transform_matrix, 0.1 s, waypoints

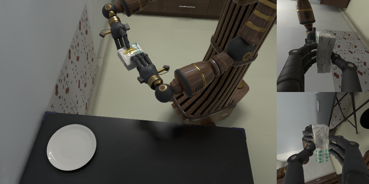R 539 -42 901, -4 96 -26, 2 -26 -96, 34, tips 0 -27 145, 23 25 147, 0 25 147, -23 24 147. L 524 58 904, 10 -98 -16, -2 16 -99, 27, tips 0 23 145, 23 -21 147, 0 -21 147, -23 -20 146. Camera 808 750 1713, -22 -53 -82, -93 37 1
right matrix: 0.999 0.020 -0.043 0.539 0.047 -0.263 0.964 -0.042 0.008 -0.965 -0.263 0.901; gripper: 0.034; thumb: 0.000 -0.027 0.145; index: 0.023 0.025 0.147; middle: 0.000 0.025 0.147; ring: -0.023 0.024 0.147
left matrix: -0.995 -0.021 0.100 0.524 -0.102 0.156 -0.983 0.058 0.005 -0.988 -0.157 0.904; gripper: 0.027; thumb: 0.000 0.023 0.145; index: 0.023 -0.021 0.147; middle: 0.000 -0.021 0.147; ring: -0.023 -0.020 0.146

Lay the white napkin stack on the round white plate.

right matrix: 0.998 0.022 -0.051 0.537 0.055 -0.422 0.905 -0.038 -0.002 -0.906 -0.423 0.907; gripper: 0.017; thumb: 0.000 -0.025 0.145; index: 0.023 0.017 0.146; middle: 0.000 0.018 0.146; ring: -0.023 0.016 0.147
left matrix: -0.995 -0.022 0.101 0.524 -0.103 0.155 -0.983 0.059 0.006 -0.988 -0.156 0.904; gripper: 0.011; thumb: 0.000 0.010 0.140; index: 0.023 -0.013 0.144; middle: 0.000 -0.013 0.145; ring: -0.023 -0.013 0.144
